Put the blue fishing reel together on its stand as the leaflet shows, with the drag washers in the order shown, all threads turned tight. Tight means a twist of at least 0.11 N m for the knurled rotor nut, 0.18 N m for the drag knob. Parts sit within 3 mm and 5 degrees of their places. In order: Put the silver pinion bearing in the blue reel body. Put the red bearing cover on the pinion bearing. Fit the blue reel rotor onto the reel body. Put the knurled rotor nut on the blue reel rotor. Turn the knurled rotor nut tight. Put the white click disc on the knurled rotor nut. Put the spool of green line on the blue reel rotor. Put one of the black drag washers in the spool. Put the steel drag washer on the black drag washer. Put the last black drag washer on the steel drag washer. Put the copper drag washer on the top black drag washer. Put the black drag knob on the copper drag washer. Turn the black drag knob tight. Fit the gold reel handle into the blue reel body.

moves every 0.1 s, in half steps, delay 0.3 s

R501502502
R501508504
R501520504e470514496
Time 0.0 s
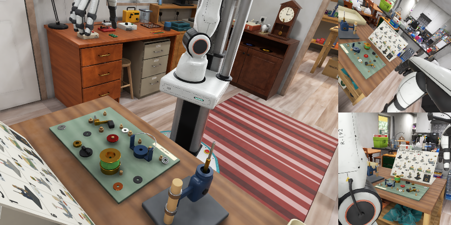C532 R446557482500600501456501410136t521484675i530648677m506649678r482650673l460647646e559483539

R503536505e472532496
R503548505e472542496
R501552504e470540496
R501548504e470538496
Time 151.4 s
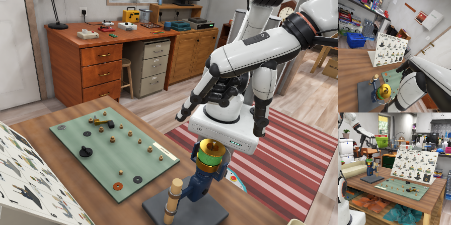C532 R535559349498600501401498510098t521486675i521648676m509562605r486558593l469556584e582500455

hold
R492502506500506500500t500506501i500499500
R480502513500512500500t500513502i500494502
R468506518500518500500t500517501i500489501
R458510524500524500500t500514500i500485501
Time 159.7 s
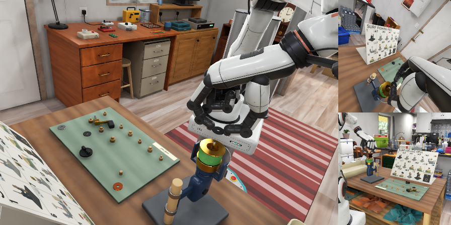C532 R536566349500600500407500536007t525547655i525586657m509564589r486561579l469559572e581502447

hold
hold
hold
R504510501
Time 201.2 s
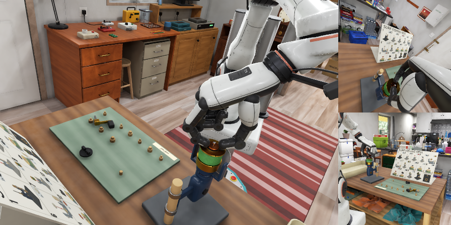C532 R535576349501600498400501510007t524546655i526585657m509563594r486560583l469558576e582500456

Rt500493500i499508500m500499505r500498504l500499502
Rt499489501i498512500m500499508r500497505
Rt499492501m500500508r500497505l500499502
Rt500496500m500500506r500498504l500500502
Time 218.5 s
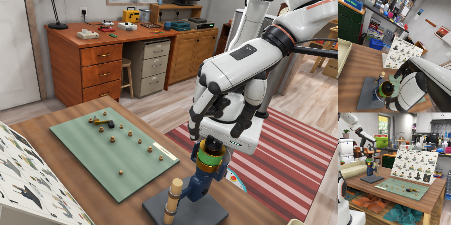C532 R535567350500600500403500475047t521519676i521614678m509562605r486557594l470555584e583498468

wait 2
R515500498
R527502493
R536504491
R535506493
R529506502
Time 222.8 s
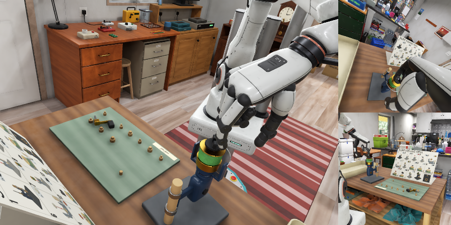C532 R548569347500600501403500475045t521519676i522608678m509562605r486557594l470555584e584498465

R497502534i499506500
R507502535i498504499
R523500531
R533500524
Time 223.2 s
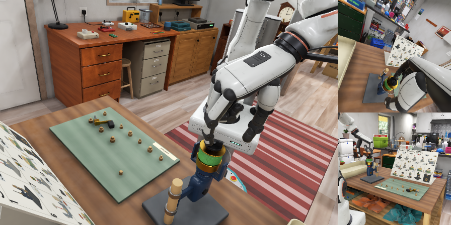C532 R543569351500600500403500475048t521519676i522614679m509562605r486557594l470555584e584498469

R539502509i499497500
R541504495i500495500
R535502479i500494500
R524502467i501493500
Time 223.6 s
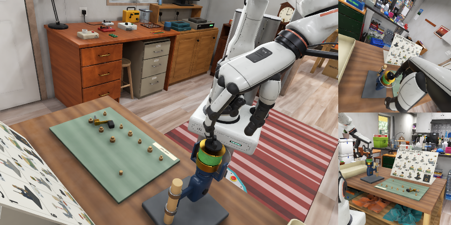C532 R546568356499600499403499475050t521519676i521619678m509562605r486557594l470555584e584497475

R506502462i502494501
R489502464i502497501
R475502477
R469502492i501502500
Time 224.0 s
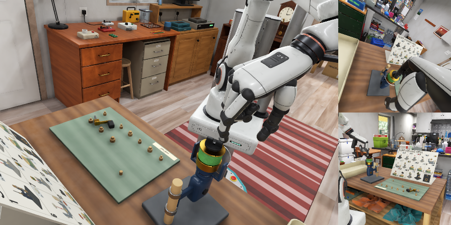C532 R552569351499600500403499476047t521519676i520612677m509562605r486557594l470555584e584497471

R469502506i501505500
R473500515i500507500
R482500526i499507500
R491502533
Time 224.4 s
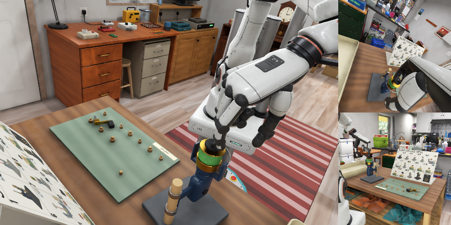C532 R546569347500600501403500475044t521519676i522607678m509562605r486557594l470555584e584498465

R504500536i498505500
R516500533
R529500524
R538502514i499498500
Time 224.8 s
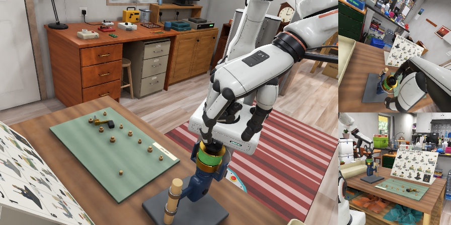C532 R543569352500600500403500475048t521519676i522616678m509562605r486557594l470555584e584497470

R542502499i499496500
R539502486i500494500
R527504470i501493500
R514504462i502493500
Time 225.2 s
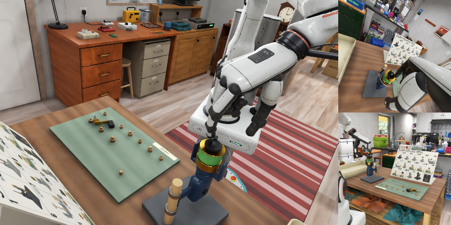C532 R548569356499600500403499475050t521519676i520619678m509562605r486557594l470555584e584497475

R496502464i502496500
R481500470
R485500486i501502500
R497502497i501503500
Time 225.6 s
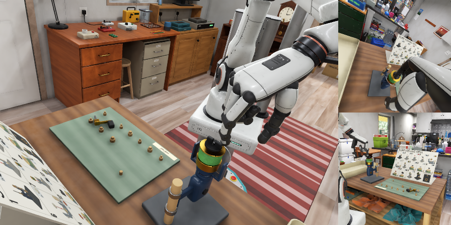C532 R552569350499600500403499476046t521519676i521610678m509562605r486557594l470555584e584497469

Ri500505500
Ri500506500
Ri500506500
Ri499506500
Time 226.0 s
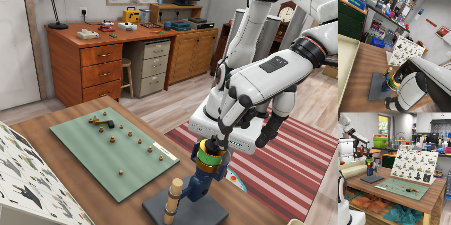C532 R549569347500600501403500475045t521519676i522609678m509562605r486557594l470555584e584498465

Ri499506501
hold
hold
hold
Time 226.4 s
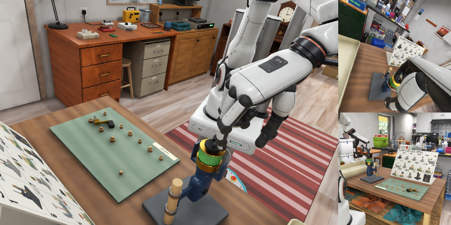C532 R549569347500600500403500475047t521519676i522612678m509562605r486557594l470555584e584498465

hold
hold
R499502502
R494502500
R491502502i499502499
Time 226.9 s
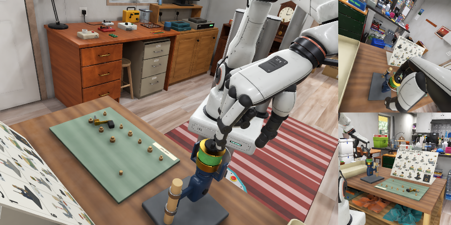C532 R549569347500600500403500475048t521519676i521614679m509562605r486557594l470555584e584498465

R491502502
R493502504
R493500504
R494500507i500502500
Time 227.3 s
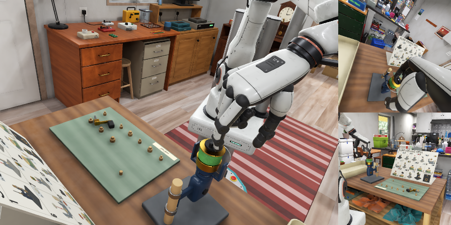C532 R548569347500600500403500475048t521519676i521614678m509562605r486557594l470555584e584498465

R493502509
R493502509
R493502511
R495502511
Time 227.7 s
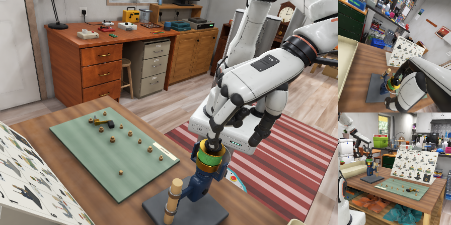C532 R545569347500600500403500475048t521519676i521614678m509562605r486557594l470555584e584498466

R497500512
R499500512
R500500515i498502501
R504502499
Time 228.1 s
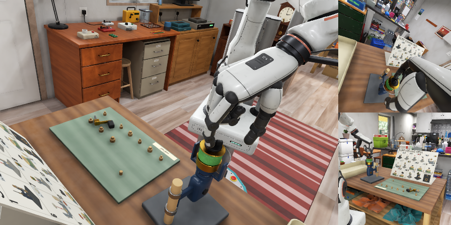C532 R543569349500600500403500475047t521519676i522614678m509562605r486557594l470555584e584498468

hold
Ri499499500
Ri501498499
hold
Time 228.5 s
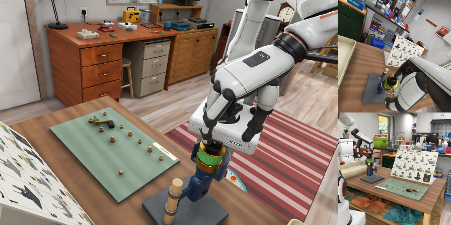C532 R543569350500600500403500475049t521519676i521616679m509562605r486557594l470555584e584497469

R504500501
R504498501
R504492501
R504490501
hold
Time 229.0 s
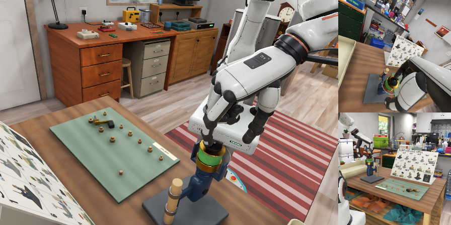C532 R543569350500600500403500475048t521519676i521614678m509562605r486557594l470555584e584498468

hold
hold
hold
R504490501t500501500i500497496
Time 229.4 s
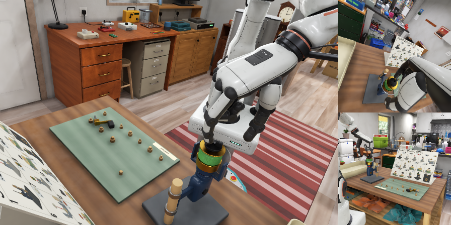C532 R543568350500600500403500475048t521519676i521614678m509562605r486557594l470555584e584498468

R501480502500498500500t501505494i501491486
R496482501500488500500t501510485i502488480
R489492501500476500500t501509483i502490484
R485500502500470500500t500503491i502491493
R483502502498468499500t501505492i501490499
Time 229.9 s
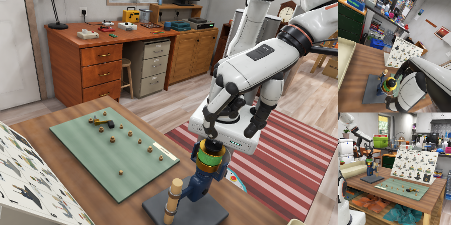C532 R543565350500600500404500474039t522523673i522605668m509562605r486557594l470555584e584498468

R484502500498468501500t502510495i501494500
R484504500498468501500t502510496i501495500
R487504501498474501500t501508499i500496500
R489504503498480499500t500503500
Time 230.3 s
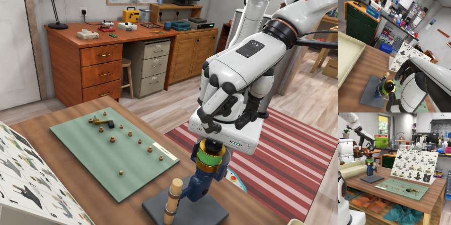C532 R539565349500600501412501452024t523532657i524592657m509562605r486557594l470555584e583497473

R495502503498488499500
Rt500502500
Rt500503500
Rt500500499i500498499
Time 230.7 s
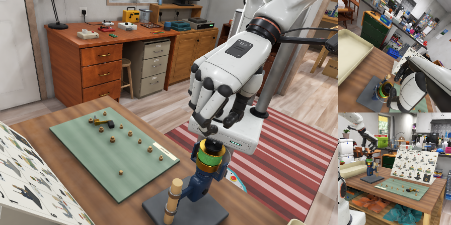C532 R535565349500600501422501437012t524542655i525588657m509562605r486557594l470555584e584497477

Rt501502498i501496498m500500498r500500498l500501498
Rt500502500i500500499m500500501r499500500l500501500
Ri500501501r500500501l500500501
Rr500500501
hold
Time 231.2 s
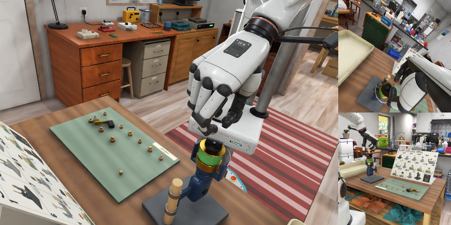C532 R535565349500600500423500437010t524543654i525587656m509562605r486557593l470555584e584497477

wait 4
R506502502
hold
hold
hold
R506514502500516500500
R506528502500530500500
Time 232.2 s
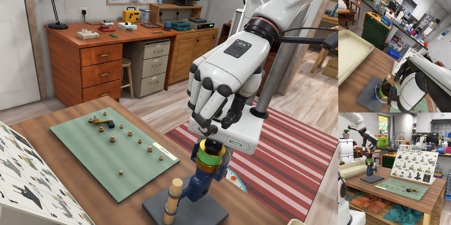C532 R535565349500600500423500437008t524546655i525588657m509562606r486557594l469555585e584497477

R506536500501522502500
R506534500
R506528502
R503520503500500500500
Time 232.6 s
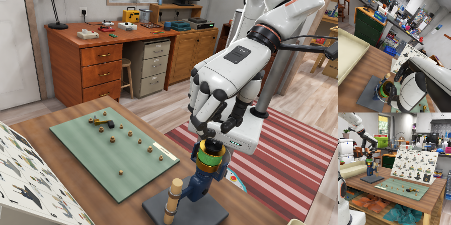C532 R535569349500600500415500448008t524546655i525588657m509562606r486557594l469555585e584497475

R503510503
hold
hold
R506500502500516500500t500503500i500497500
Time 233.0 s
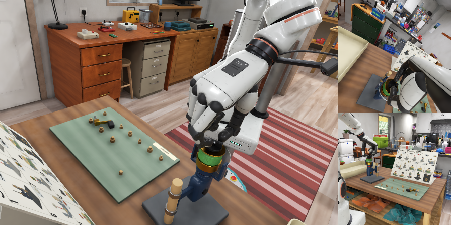C532 R535574349500600500414500449008t524546655i525588657m509562606r486557594l469555585e583497474

R506500502500530500500t500502499i500498499m500500499l501500500
R506502500500536500500t501506497i501494497m500500496r500500497l501501497
R506504502502538501500t500500499i500499499m499500500r500500499l501500500
R506504502502538501500t501504499i501495499m500500499r500500498l500500499
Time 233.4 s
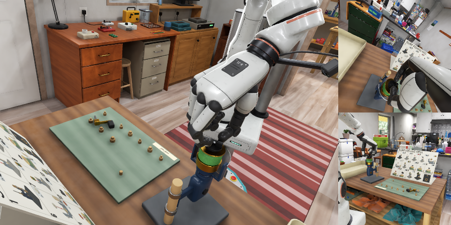C532 R536574350500600500410500455006t524547655i525587657m509562606r486557594l469555585e583497473

R506504502502536501500t501508497i501492497m500500496r500500496l500500497
R506504502502536501500t502510496i502490496l501501496
R506504502502538499500i501492496m500500495r500500496l501501496
R506502502502538499500t501506498i501493497m500500496r500501496l501501497
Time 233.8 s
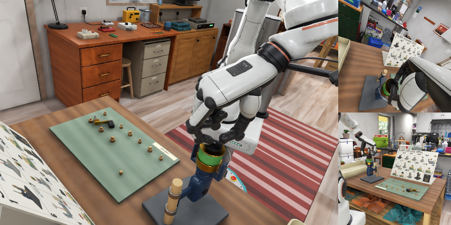C532 R536574349500600499402500482004t524548654i526585656m509562604r486557592l470556583e583498466

R506502502502536501500t501504499i501495498m500500496r500501496l501501497
R508502502502536501500t500501500i500497499m500500496r500501496l500501497
R507504504501538498500i500498499m500500496r500501496l500501497
R507504504501538498500t501499500i500499499m500501497
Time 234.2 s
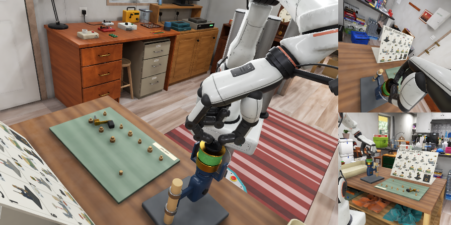C532 R536574349500600500400500509000t524551653i526583656m509562597r486557586l470557578e582499458

R507504504502538499500m500501500r499502500l501500500
R508504502502538501500i500499500m500500503r499501502l500499502
R508504502502538501500t502500500m500499505r500500504l500499503
R508506502502536499500m500499505r500499504l500499504
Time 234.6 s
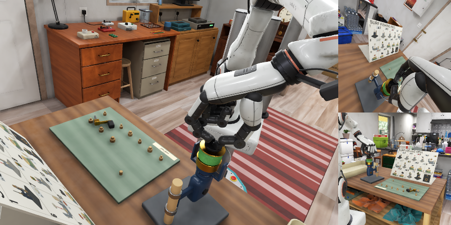C532 R536574349500600499407500536002t524550654i526584656m509563592r486558582l470558575e582502449

R507506504502536499500m500500504r500499504l501499503
R507506504501538498500l501499502
R507506504501538498500
R510506503502538499500
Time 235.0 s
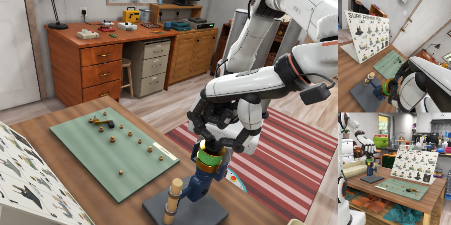C532 R536574349500600500420500560003t524549654i526584656m509562598r486558587l469557579e580506440

R510506503502534499500t502503499m500500499r500500499l500501499
R510506503501522498500i500497499m500500498r500501498l500501498
Rm500500497r500501497
Rm500500497r500501497l501501498
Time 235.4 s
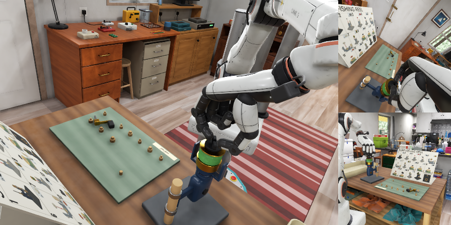C532 R536574349500600500440500580004t524548654i526585657m509562599r486558589l470556580e578510431

Rt502504499i500496498m500501497r500501497l501501498
R503502503500500500500m500501497
Rr500500498l500500498
hold
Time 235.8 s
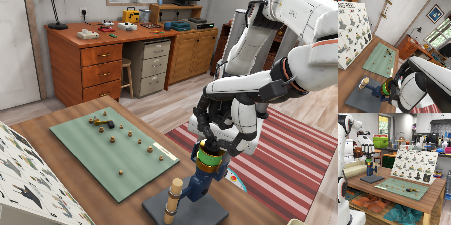C532 R536574349500600500445500583004t524548654i526585657m509562596r486559585l470558577e577512429

hold
R503502503
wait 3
R503502503500498500500t502503499m500500499r499501499
R505504504500486500500t501502499i500498499
R507506504500474500500t500499500i500501500m500500501r500499500
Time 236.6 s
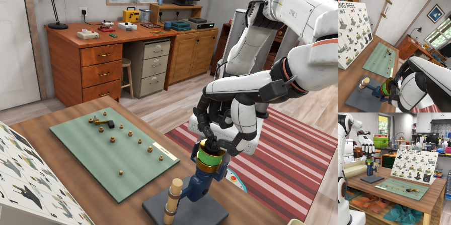C532 R536574349500600500445500583004t524549654i525585657m509563594r486559583l469558575e577512429

R507504504499466502500m500500501r501499501
R507502504499466502500t500497500i500503500
R505496504499478502500t500495500i499505500m500499503r500500503l500499502
R503492503t500493500i499506500m500499507l501497504
